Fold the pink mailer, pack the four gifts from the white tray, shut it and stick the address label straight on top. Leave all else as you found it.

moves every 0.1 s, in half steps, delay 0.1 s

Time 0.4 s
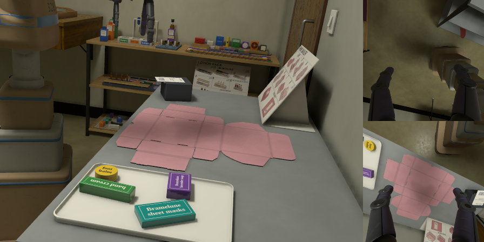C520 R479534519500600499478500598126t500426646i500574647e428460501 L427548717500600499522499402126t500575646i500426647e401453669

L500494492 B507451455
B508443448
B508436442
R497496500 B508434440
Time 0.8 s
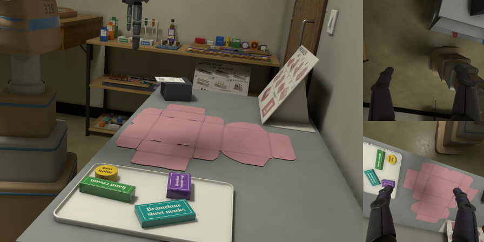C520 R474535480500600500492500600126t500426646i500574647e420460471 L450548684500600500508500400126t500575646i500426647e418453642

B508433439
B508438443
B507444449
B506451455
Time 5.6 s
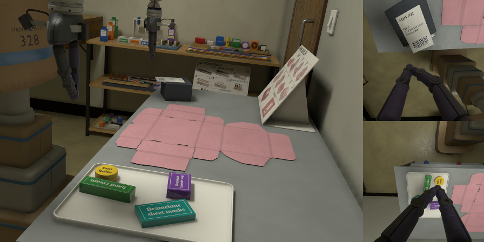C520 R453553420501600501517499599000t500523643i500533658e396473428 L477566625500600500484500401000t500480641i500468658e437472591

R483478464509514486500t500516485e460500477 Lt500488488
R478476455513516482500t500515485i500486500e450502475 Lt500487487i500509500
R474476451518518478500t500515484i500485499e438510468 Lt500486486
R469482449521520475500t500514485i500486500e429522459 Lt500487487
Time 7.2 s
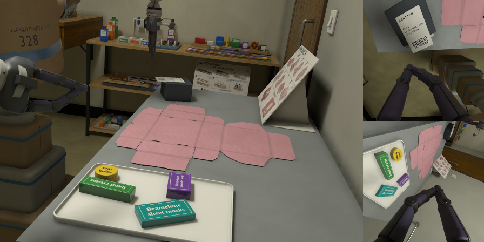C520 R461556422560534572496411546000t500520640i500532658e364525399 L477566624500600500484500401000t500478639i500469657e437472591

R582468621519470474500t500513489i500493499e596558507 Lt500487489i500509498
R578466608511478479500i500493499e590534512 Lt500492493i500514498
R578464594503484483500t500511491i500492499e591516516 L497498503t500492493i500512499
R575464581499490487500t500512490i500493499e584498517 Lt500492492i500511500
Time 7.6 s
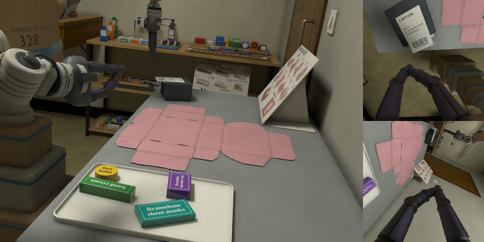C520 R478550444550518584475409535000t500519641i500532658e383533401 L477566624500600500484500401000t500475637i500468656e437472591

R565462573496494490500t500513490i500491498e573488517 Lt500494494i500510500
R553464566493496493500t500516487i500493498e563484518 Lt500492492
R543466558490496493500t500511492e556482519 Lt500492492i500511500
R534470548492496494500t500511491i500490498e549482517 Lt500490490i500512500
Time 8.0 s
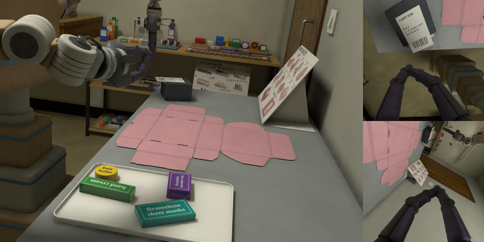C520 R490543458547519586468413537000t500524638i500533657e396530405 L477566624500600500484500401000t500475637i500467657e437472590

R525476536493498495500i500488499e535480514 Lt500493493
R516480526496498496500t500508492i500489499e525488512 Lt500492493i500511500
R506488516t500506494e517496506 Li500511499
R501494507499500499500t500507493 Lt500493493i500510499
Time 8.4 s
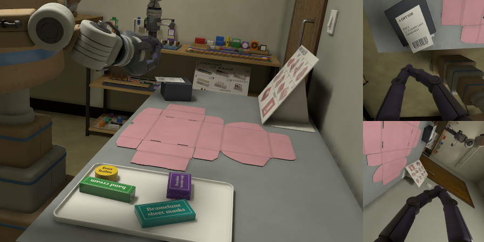C520 R495540463546521586465415539000t500524638i500532656e401527407 L477566624500600500484500401000t500476638i500467657e437472590

Rt500508492i500490500 Lt500491493
Rt500507493 Lt500493494i500511499
Lt500491493i500510499
R497496503t500509491 Li500511499
Rt500509491i500490500 Lt500493494i500510499
R494494503t500507493i500489500 Lt500493493
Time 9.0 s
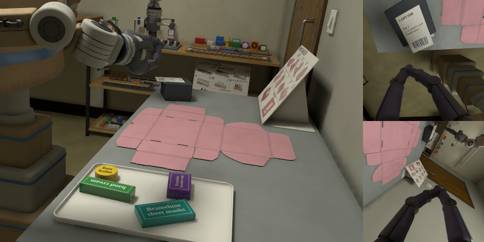C520 R495540463546521586465415539000t500524637i500533657e401527407 L477566624500600500484500401000t500475637i500467656e437472590

R493492504t500507493i500490500 Lt500492492i500511500
Rt500509492i500489499 Lt500494494i500513500
Ri500490499 Lt500494494i500511500
Rt500508493 Lt500492492
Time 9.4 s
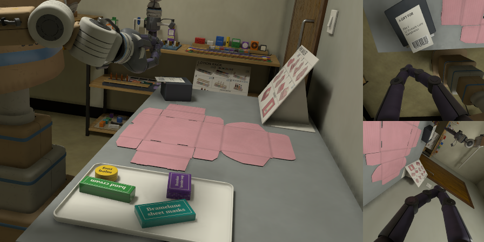C520 R494539463546521586465415539000t500524638i500532657e400527406 L477566624500600500484500401000t500475637i500467657e437472590

Rt500509492 Lt500493494
Ri500489499 L500498503t500493493i500511499
Rt500507494i500490499 L512500508502502496500t500492493
Rt500509493i500489499 L540504520506504489500t500493494
Ri500490499 L575508534511506479500i500511498
Rt500507494i500489499 L612512544514512468500t500491493i500510499
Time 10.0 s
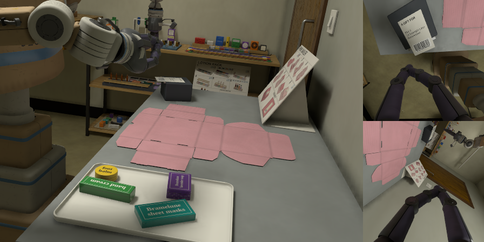C520 R494539463546521586465415539000t500524638i500532657e400527406 L483567627505600503483504402000t500476637i500468657e440474592

Rt500508492i500490500 L644512552519518458500i500512498
L671508555523524449500t500494495i500510499
Rt500507493i500488500 L691502550526530440500t500494494i500511500
Ri500488499 L702496536529538435500t500493493
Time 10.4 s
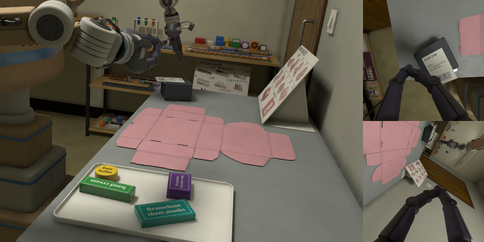C520 R494539463546521586465415540000t500525637i500533657e400527406 L515569637535593513473523406000t500474637i500467656e451485596

Rt500508492i500489499 L702488515530544432500t500495494i500511500
Rt500507494 L694484486527552429500
L673480457525558427500t500492493
Rt500509493i500489499 L639482432523562430500t500492494
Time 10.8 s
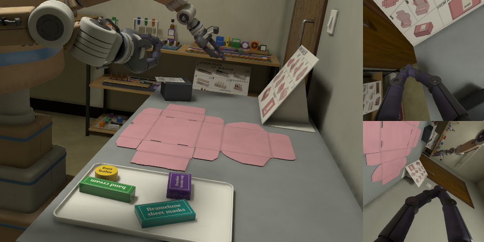C520 R494539463546521586465415540000t500524637i500532657e400527406 L557567638576565510463554425000t500475637i500467657e460504603

Ri500490499 L601486409520564433500t500493494e524614532
Rt500507494i500489499 L566494392517564438500t500492493e514614533
Rt500506493i500490500 L530500382509562445500t500493494i500512498e506606533
Rt500508492i500489500 L502504387506558451500t500490492i500511499
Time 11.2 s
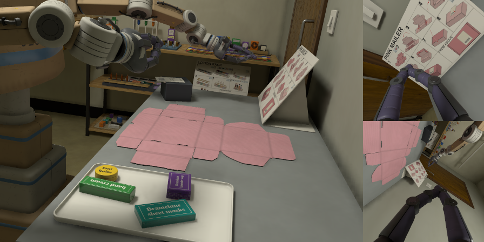C520 R494539463546521586465415540000t500525637i500533656e400527406 L577564618593528478464579449000t500475637i500467657e464525608

Ri500488500 L479506397503552459500t500493495
Rt500510490i500488499 L468506418501544466500t500493494
Rt500507493i500490500 L467504438500534476500t500491492i500514498
Rt500508493i500489499 L472502464499520484500t500494494i500512499
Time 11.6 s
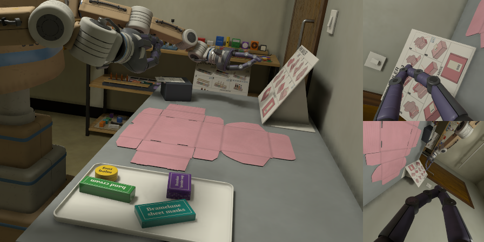C520 R494539463546521586465415539000t500525637i500533657e400527406 L574565598585505448471588462000t500474637i500466656e463538613

Ri500490499 L481498482499510493500
R499498501i500489499 Li500511500
Rt500508494i500489499 Lt500494494
Rt500506495i500489499
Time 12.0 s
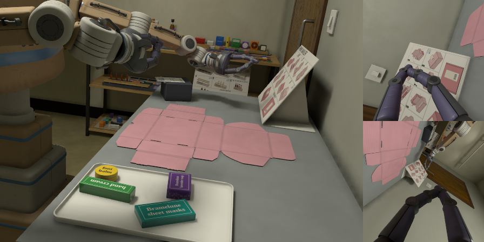C520 R494539463546521586465415539000t500525637i500533657e400527406 L572566594582501442473589464000t500474636i500466656e462539614

Ri500488498 L493496501i500512499
Rt500508493i500489499 Lt500493494
Lt500495495
Rt500506495 Lt500493494
Rt500507494 L494496503501500501500i500511499
Ri500489500 L493498504504500502500t500494495
Rt500506494 L493498507506502503500
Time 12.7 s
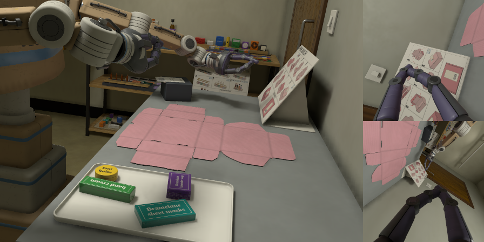C520 R494539463546521586465415539000t500526637i500533656e400527406 L572566594582502442472589464000t500474636i500467656e462539614

Ri500487499 L493498507507502505500t500493494e500504506
Rt500505495i500488499 L493500510508502506500t500491491i500511500e500502503
Rt500506494i500488499 L494498508511502506500t500494494e500500503
Rt500507494i500490499 L495498513514502509500t500493494e500500506
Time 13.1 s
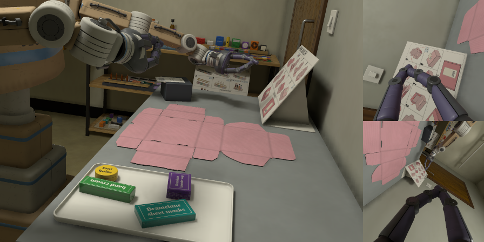C520 R494539463546521586465415539000t500525637i500532656e400527406 L572567595581508441469590470000t500473636i500466656e462538614

Rt500508494 L495496513515502511500t500495496e501498504
Rt500506495i500488498 L494496511517502509500t500493494i500512499e501496501
Rt500507494i500490499 L495494513518502511500t500495495i500513498e500496503
Ri500489500 L495490513519502512500i500511499e500494503
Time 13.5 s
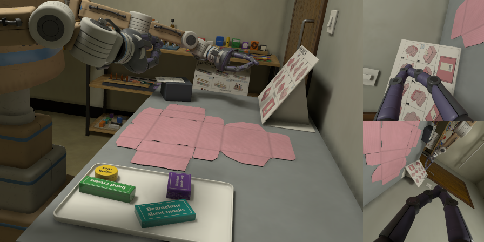C520 R494539463546521586465415539000t500526637i500533656e400527406 L572567598579520441462591480000t500474637i500467656e463537613

Rt500507493 L495488510522500512500t500493494i500511499e504492502
Rt500505495 L497486508524500511500e501490501
L495484507524498511500e504492499
Rt500507494i500487499 L497480506525498512500t500494494e499490496
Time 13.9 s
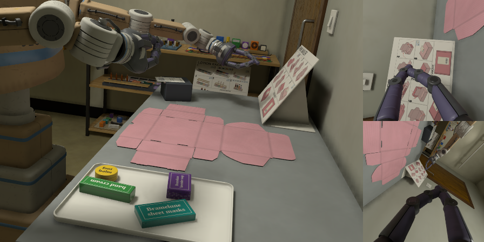C520 R494539463546521586465415539000t500525637i500533657e400527406 L572566600576536446454589495000t500474636i500467656e463535612

Ri500489499 L497478500526496511500i500511500e503490494
Rt500507494 L496478496529496511500e502488493
Ri500488498 L495476491528496510500e500488492
Rt500508494i500489499 L495476486529494508500e503488489
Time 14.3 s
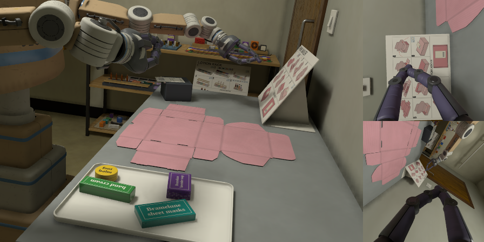C520 R494539463546521586465415539000t500526637i500533656e400527406 L573562600573552456447584511000t500474636i500466656e463533610

Rt500509492 L496478481531492507500t500493494i500513499e502488487
Rt500507494 L494478476532492506500i500511499e502490485
L491482473532492506500t500493495i500512499e498490486
Rt500506495 L491484470532490503500t500494495i500513498e499490484
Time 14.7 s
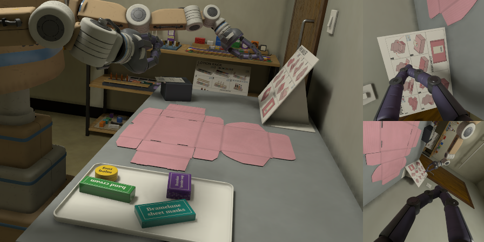C520 R494539463546521586465415539000t500527636i500534656e400527406 L573558596572564473442577526000t500474636i500467656e463532606

L490488468533490500500i500512499e501492480
L489492467531490498500t500493494i500511499e499492479
L486498464531490498500t500495495e497492479
L484504465531490496500i500511500e498498477
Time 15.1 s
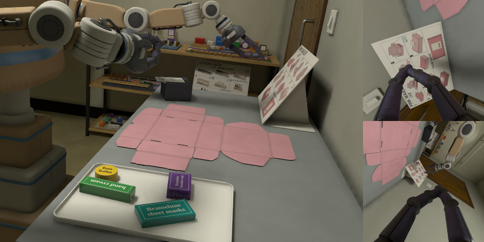C520 R494539463546521586465415539000t500527637i500534656e400527406 L572557589573568493439569539000t500474636i500467656e463532602

Rt500506494 L484508465531490493500e497500476
L484510468530492491500e497500479
Ri500489500 L483512472529492490500i500512499e498500480
L483516475529492490500i500511499e492502477
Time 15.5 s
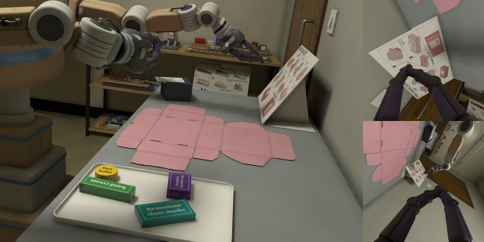C520 R494539463546521586465415539000t500527636i500534656e400527406 L570559582576564513439562549000t500474637i500466656e462533598

L482518478527494488500e495502477
L482520484525494488500e494502481
Ri500488499 L482520489523496487500i500511499e498506480
Ri500487499 L485518492522496488500t500495496e492508480
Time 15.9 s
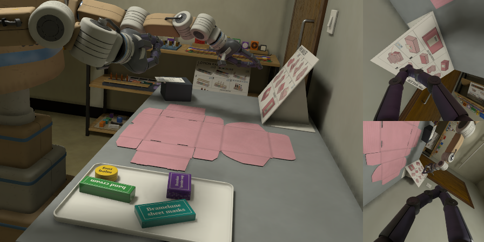C520 R494539463546521586465415539000t500526636i500534656e400527406 L568563578580553528442557558000t500474636i500467656e461535595

Ri500488499 L485518495520498487500e496508481
Rt500506495 L486518497519498488500e494508481
L487514501518498487500t500493494e494506484
Ri500489499 L486514502516500488500t500491492e496508487
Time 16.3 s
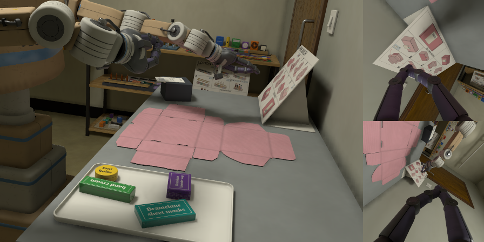C520 R494539463546521586465415539000t500526637i500533656e400527406 L566567576584540537446553565000t500474637i500467656e461537593

Rt500507494 L487512504515500489500t500493494e495508488
Rt500505495 L490510504510500490500t500494495e493506487
L490508504509500492500e495506486
L490506504509502492500e498506489
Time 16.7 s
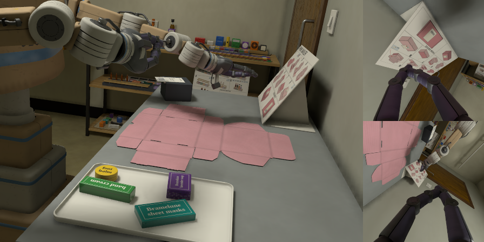C520 R494539463546521586465415539000t500526636i500533656e400527406 L565570576587530540450551570000t500474636i500466656e460538593

L491504505507502493500
L493500507506500495500
L494498505
hold
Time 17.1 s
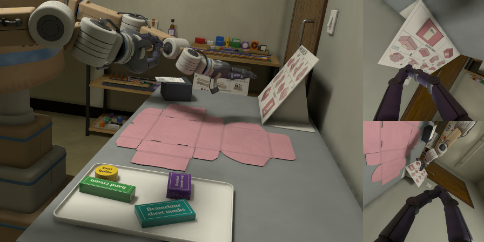C520 R494539463546521586465415539000t500526636i500533656e400527406 L565571577588524541453550573000t500474636i500466656e460539593

Ri500489499
Lt500494496i500512499
Li500512498
Lt500494495i500512499
Ri500489500
R498498504 L494498503501502501500
R511522517493502507500t500505495 L505492493508522509500t500495495
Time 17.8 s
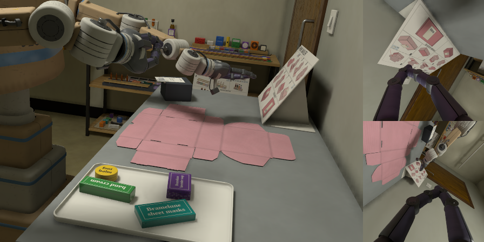C520 R494539463546521586465415539000t500526636i500533656e401527406 L565571577588524541453550573000t500473636i500466656e460539593

R527552535484504518500i500487499 L519486482518546519500i500512500
R538570547478506523500i500489499 L519490482523560531500t500495494
R539576545475508523500t500508494i500488499 L506502486524562538500
R535578538471510522500i500489499 L486512497524560543500t500494495e506458563
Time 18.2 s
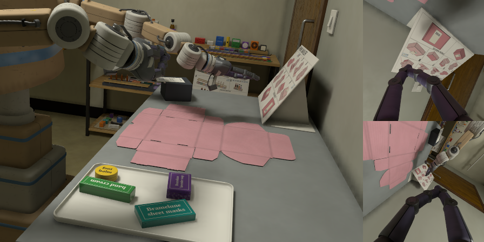C520 R500551470545536582476416549000t500525637i500533656e410526412 L568571572593534516472533590000t500474636i500466656e463533607

R534580534465510521500t500506495i500490499 L469520507522558548500i500514499e504456551
R534584528458510520500t500506495i500487498 L447528525519552550500i500512499
R533586521453512519500t500507494i500489499 L431536540516544553500t500491492
R534576507443514515500t500509492 L420528546511536550500t500493494
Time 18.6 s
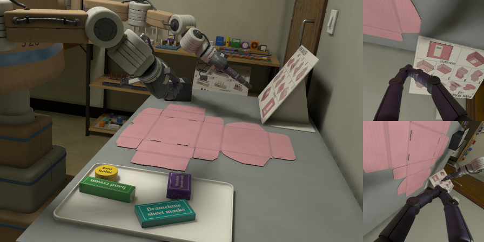C520 R508569475543561567492429570000t500526636i500533656e422522422 L561577574578561491501514599000t500474637i500466656e463525619

R536572491430516513500t500506495i500489500 L413524548508530550500t500494495
R539552475426516506500 L415524549505524547500i500512499
R541538462426516500500i500488499e555468610 L420528546505522544500
R535548465445512496500i500486498e542496589 L444552533503516533500
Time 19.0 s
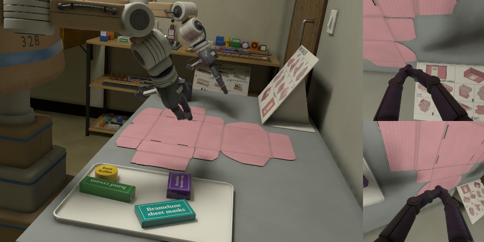C520 R516584471542586527504468595000t500527636i500534656e434515441 L544583583551584481517511598000t500473637i500466656e462521626

R526566478469508496500i500488499 L478574518502508517500
R515562489 L496564504
R504530496 L499528499500500503500
Rt500506494i500488500
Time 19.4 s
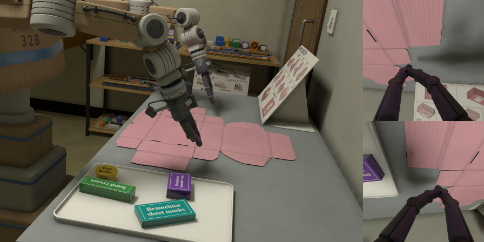C520 R522595467544589507509488599000t500527636i500534656e438520449 L540596587541589480521512597000t500473636i500466656e463526624

R493496501 Lt500494494i500512500
L494496503
Rt500506495 Li500512500
R496500498i500488499
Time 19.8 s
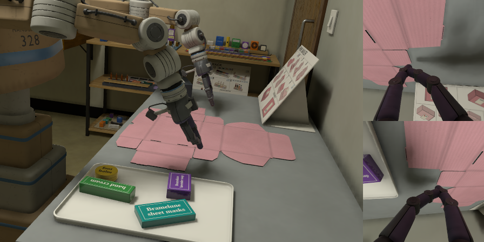C520 R522595467545589507509488599000t500526636i500534656e438520449 L540596587540589480521513597000t500473636i500465656e463526624

Li500512499
Rt500509492i500486498 Lt500494495i500513498
R496498498t500506495i500488499 Li500512499
Li500512499
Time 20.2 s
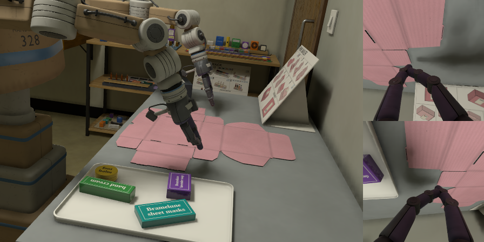C520 R522596467545589507509488599000t500527636i500534656e438520449 L540595587540589480521513597000t500473636i500466656e463526624

Ri500488499
R496506501 L494506500
R496526504 L493526501501500501500
R497540506 L491542502
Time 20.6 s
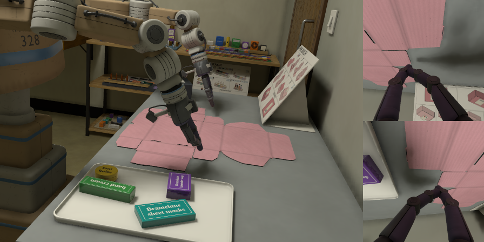C520 R522598467544589507509488599000t500527636i500534656e438521449 L539598587540590480521512597000t500473636i500466656e463527623

R495540507 L492540500
R490530507499500501500t500506494i500488500 L487528498501500501500i500512499
R483516511500500503500 L482514495500500503500
R474504510501500504500i500488500 L471506492500500506500
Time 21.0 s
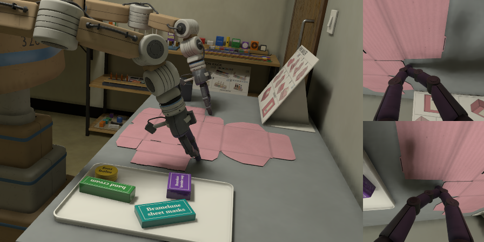C520 R521605468544590507509488599000t500527636i500534656e439525450 L538605586539590480521512597000t500473636i500466656e462530623

R460504507501500510500i500486499 L459502494501500507500
R449502501500500511500i500481498 L451500494502500509500i500514499
R442502496501500513500t500506495 L444500495502500511500i500517499
R439502493501498513500i500476497 L439500493502502514500i500520498
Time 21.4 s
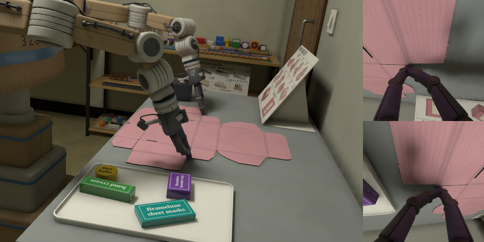C520 R513605469539592508510487599000t500526636i500533656e436524445 L530605585534592481519513597000t500473636i500467656e461531628

R441502492499498514500 L441500495502502514500t500494494i500516499
R439502493499500514500t500506495i500474496 L441500495504500513500i500515499
R439504493501500516500t500506495i500472496e491490481 L442500496504500513500i500512500e500494503
R439504493499500514500t500507493i500470495 L441500495504502513500e501496501
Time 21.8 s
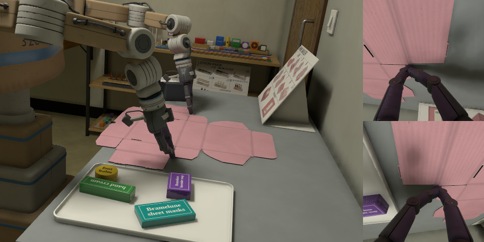C520 R502605468531595510511486598000t500526637i500532656e433522438 L518605584526595482518514597000t500474636i500467656e460530632

R439504493499498514500t500506494i500473496 L441500495504502513500i500515499e500494503
R439504493499498514500t500506494i500478498 L441500495504500513500i500517499e500490503
R438504492501498516500i500476497 L441500495502500514500i500521498e500482503
R447504492499500514500t500507493i500472496 L449500495502500511500i500522497e501488499
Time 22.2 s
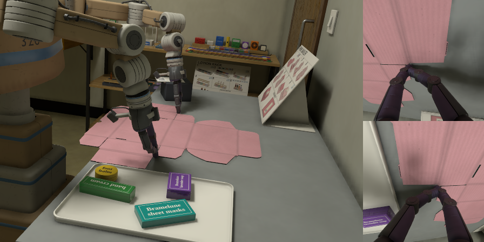C520 R491605468523597511512486598000t500524638i500531657e430520433 L507605583518597483517514598000t500475637i500467657e460528634

R468504494i500471496 L469502499t500492493i500520497e503496494
Rt500508492i500470495 Lt500494495i500514498e503498494
Rt500509491i500469495 Lt500493494i500510499
Rt500511490i500470495 Li500512499
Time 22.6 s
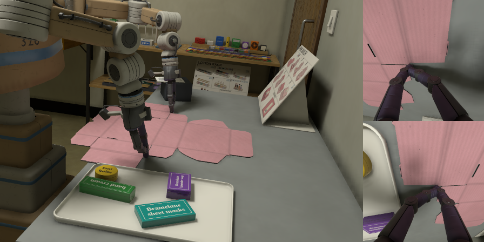C520 R487604467521597512513486598000t500523638i500530657e429520431 L504605583516597483517514598000t500474637i500467656e460527635

Rt500509492 L496500501503502503500t500493493i500515499
Ri500472495 Lt500495494i500518499
Rt500511491 Lt500495495i500521498
R493494495t500510492 L497490503i500525497
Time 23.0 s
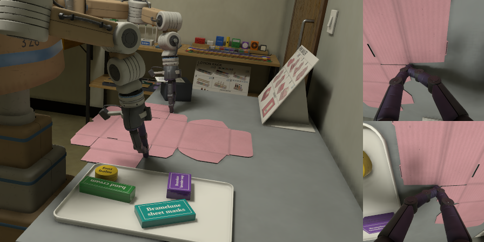C520 R487604467520597512513486598000t500522638i500530657e429520431 L504605583515597483517514597000t500475637i500468657e460527634

R496470490i500473495 L501466507t500492494i500525496
R498452504501498499500t500513489i500485498 L511448509499514499500t500491493i500516498
R494458541509496498500t500510492i500492500 L521454505497548497500t500493494i500510500e503466489
R490478580514496495500t500509491i500493500 L527474502495578494500t500493493e505472482
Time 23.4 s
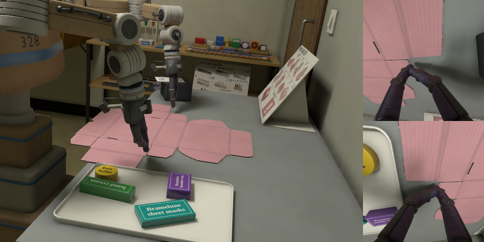C520 R487598469521597514511484598000t500524638i500532657e429517431 L506597584513597481531514594000t500475637i500468657e460522635

R486492600517494495500t500509492i500492500 L528486495495590488500t500492492i500510500
R485496604519494494500 L522492491494592484500t500492493i500511499
R485496604520494492500t500508494i500490499 L516494485494592479500i500510499
R485498604519496494500 L512492483494592476500t500492493i500511499
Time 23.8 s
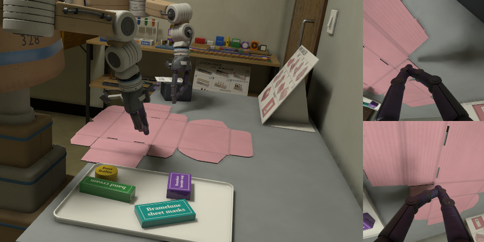C520 R485597491524593527506471596000t500524637i500534657e431520434 L511596582506595470583512555000t500475636i500466657e461519631

R485502601516496494500 L508492485493590474500t500493494
R483506603514496495500t500508493i500490499e524516543 L505492485491590473500t500492494i500512499
R482510604510496496500t500506495i500489499 L502490485490590468500t500494496i500511499
R482512601507498496500t500506495 L496490484489588467500t500494495i500512498
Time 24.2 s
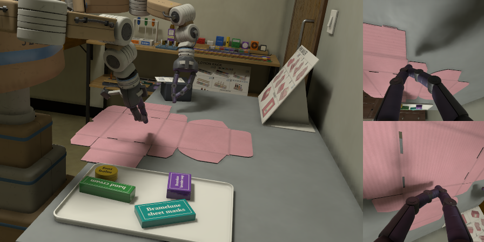C520 R482598512526590536503462593000t500525637i500534657e435523443 L513594578503592462600495495000t500474637i500466656e461516628

R482516601506498495500t500508494i500489499 L492492486489586464500t500493494i500513498
R484518594506498495500t500507494i500488498 L491490484489586464500t500495496i500511499
R490520572506500497500t500509492 L488488487487586463500t500495496i500511499
R495524548504500499500t500506495i500489499 L483490488486584461500
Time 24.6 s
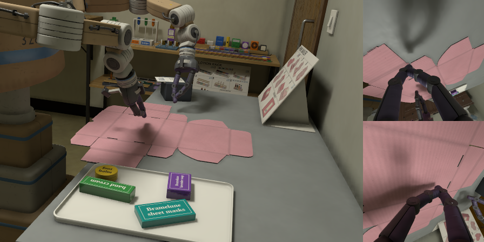C520 R479603531528588539501459591000t500526636i500533656e440528455 L512593575499588453574469440000t500473636i500466656e461514629

R500526524t500506495i500489499 L481492491485584460500t500495495i500511500
R504526513 L478496493483584458500
R504528507 L476498498482584457500
R503522506 L479498501484570463500
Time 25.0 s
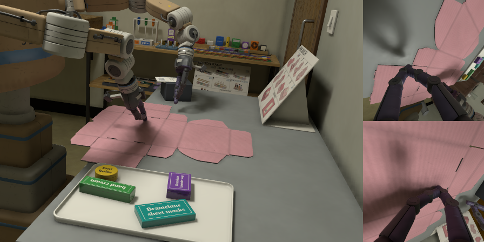C520 R481607536529587541501457590000t500527636i500534656e440532459 L508592574494584445517447417000t500474636i500466656e459513633

R500520503i500485499 L487498501491540478500
Ri500481499 Li500513499
Ri500478498 Li500512499
Ri500475498 Lt500495496
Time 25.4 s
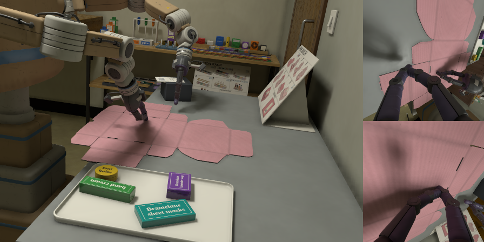C520 R481608536529586543500455589000t500528635i500535656e440533458 L506592574492582443497443418000t500474636i500467656e459513634

Ri500473497 Li500511499
Ri500471496
Ri500468495 L497496500
R499518499i500466494
hold
Ri500468495 Lt500495495
Ri500470495 Li500511500
hold
Ri500470496 L500512497
